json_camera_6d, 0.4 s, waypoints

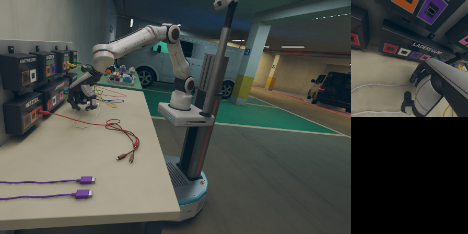R -453 -30 913, 1 96 27, -96 -6 27, 19, tips 24 38 155, 24 95 156, 9 61 106, -14 57 94, -30 56 85. Base. Camera 1210, 18 -93 -31
{"arm": {"position": [-0.453, -0.030, 0.913], "rotation": [-0.279, 0.259, -0.925, -0.960, -0.063, 0.272], "gripper": 0.019, "thumb": [0.024, 0.038, 0.155], "index": [0.024, 0.095, 0.156], "middle": [0.009, 0.061, 0.106], "ring": [-0.014, 0.057, 0.094], "little": [-0.030, 0.056, 0.085]}, "base": [0.000, 0.000, 0.000]}

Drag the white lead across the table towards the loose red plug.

{"arm": {"position": [-0.450, -0.014, 0.914], "rotation": [-0.280, 0.254, -0.926, -0.960, -0.067, 0.271], "gripper": 0.019, "thumb": [0.024, 0.038, 0.155], "index": [0.025, 0.095, 0.156], "middle": [0.009, 0.061, 0.106], "ring": [-0.014, 0.057, 0.093], "little": [-0.030, 0.056, 0.084]}, "base": [0.000, 0.000, 0.000]}
